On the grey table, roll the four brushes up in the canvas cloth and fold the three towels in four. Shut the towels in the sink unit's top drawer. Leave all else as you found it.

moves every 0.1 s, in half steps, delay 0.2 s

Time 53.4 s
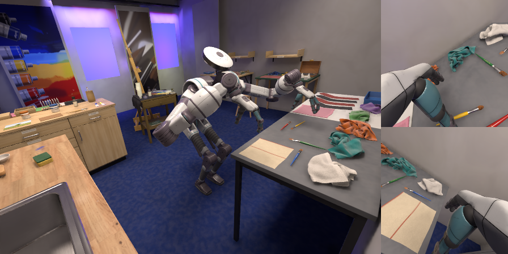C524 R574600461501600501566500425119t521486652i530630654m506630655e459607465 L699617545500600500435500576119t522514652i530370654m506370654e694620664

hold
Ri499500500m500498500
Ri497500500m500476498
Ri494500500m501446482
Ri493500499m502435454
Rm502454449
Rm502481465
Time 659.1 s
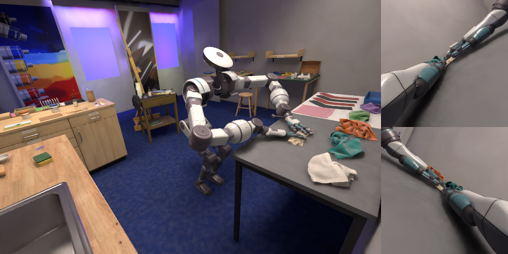C524 R651667504540591486586458470035t572628592i538678619m506690626e507615460 L686667533508590456483544588035t573372591i538322619m506311626e695588686

hold
hold
R500490500 L500492500i500501501
R500480500 L500482500e502480500
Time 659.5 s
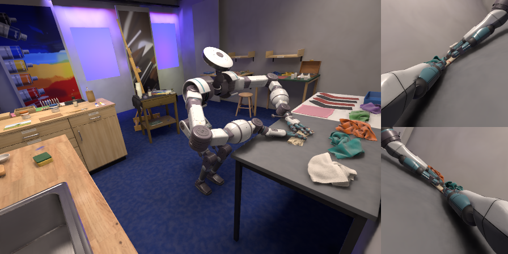C524 R651667504540591486586458470035t572628592i538678619m506690626e507615460 L686666533508590456483544588035t573372591i537323620m506311626e695588686

R500474500 L500474500e500480502
R498478502 L498474502i501499499e498486504
R491484511 L491486511e495492514
R480496523 L482496521
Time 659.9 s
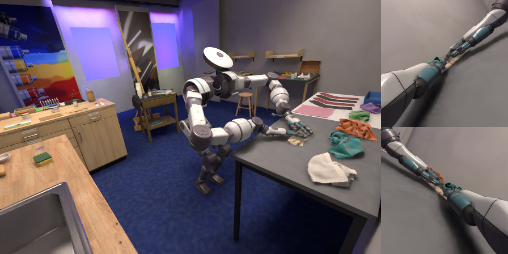C524 R651663504540591486585458470035t572628592i538678619m506690626e508612459 L686663533508590457483544588034t573372591i537324620m506311626e694585686

R476500526 L478502528
R478502524 L478502526
R487502517 L485502517
hold
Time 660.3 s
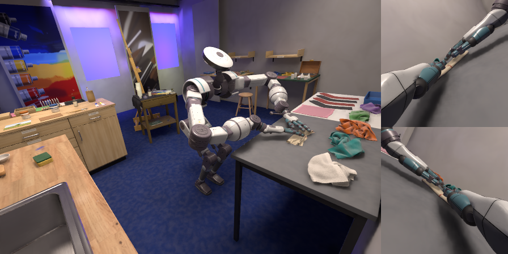C524 R647662508540591486585458470035t572628592i538678619m506690626e506614459 L683662538508590457483544588035t573372591i538323620m506311626e692585691

R500500500
hold
R502500498 L502500496
R513504485e506492498 L515504483
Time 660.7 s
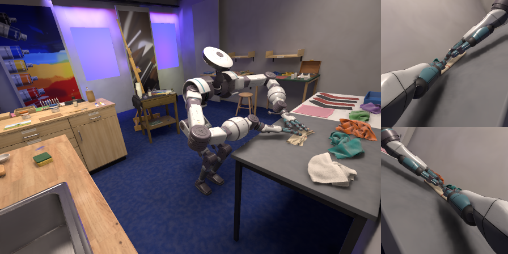C524 R646662509540591486586458470035t572628592i538678619m506690626e506615459 L682662539508590457483544588035t573372591i538323620m506311626e692585692

R526510472e510492497 L526510472
R522516474e508498499 L522516476
R511518487 L511518487
R502516496 L502514496
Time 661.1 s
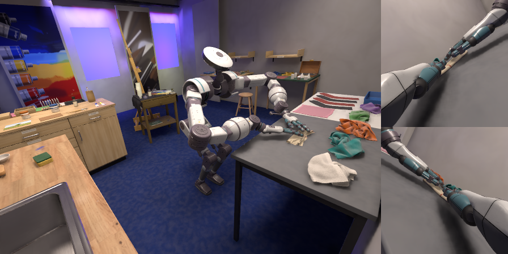C524 R650663506540591486586458470035t572628592i538678619m506690626e507614459 L685663535508590457483544588035t573372591i538323620m506311626e694586688

R500514500 L500514500
R498510504 L498510504
R493504508 L493504508
R489500513 L489502513
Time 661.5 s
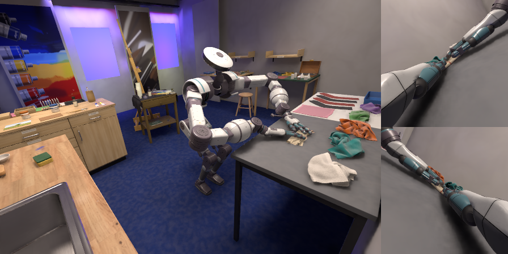C524 R650667505540591486586458470035t572628592i538678619m506690626e507616460 L686666534508590457483544588035t573372591i538322619m506311626e694588687

R487498515 L487500515
R487500513 L487500515
R489500511 L489500513i499502502
R489500513e498498500 L489502511i500501501
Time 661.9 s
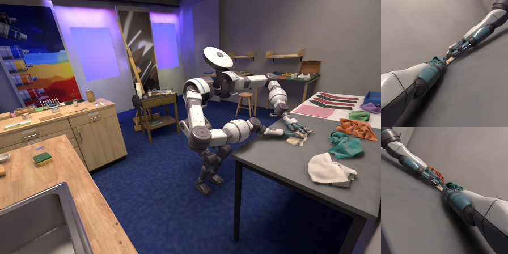C524 R648667508540591486586458470035t572628592i538678619m506690626e506617460 L683666537508590456483544588035t573372591i538322619m506311626e693588690

R489498515e498498500 L489500513
R489498513e498500500 L487500513
R489500513e496502500 L489500513
R489500513e496502500 L489500513
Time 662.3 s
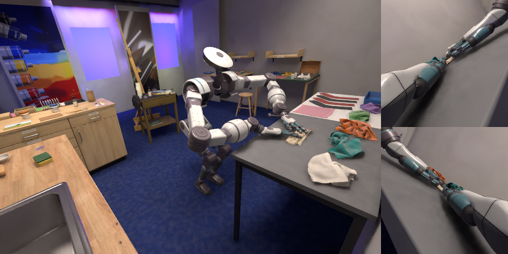C524 R646666510540591486585458470035t572628592i538678619m506690626e505617460 L681666539508590456483544588034t573372591i538323620m506311626e692588691

R487500515e496504502 L489500513
R487500513e496504502 L487500513
R489498511e498502500 L489498513
R493490508e500496498 L493492510
